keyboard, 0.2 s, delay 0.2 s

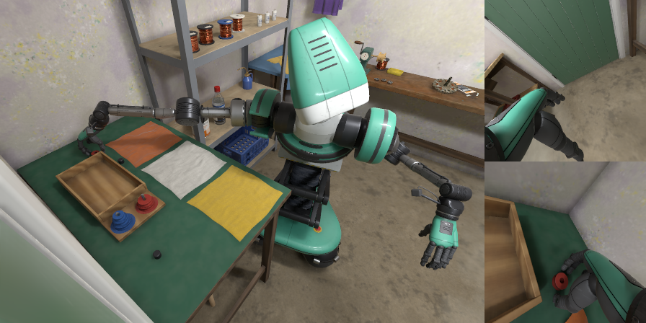R -655 688 811, 0 100 1, -100 0 -3, 49, tips 15 15 124, 24 78 125, 6 79 125, -10 41 66, -22 39 59. L 622 804 411, 0 100 0, 39 0 92, 96, tips 15 12 123, 21 -106 124, 4 -106 125, -13 -107 122, -28 -104 102. Base. Camera 1488, -1 68 73, 100 1 0

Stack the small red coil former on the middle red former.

R> f1 x1
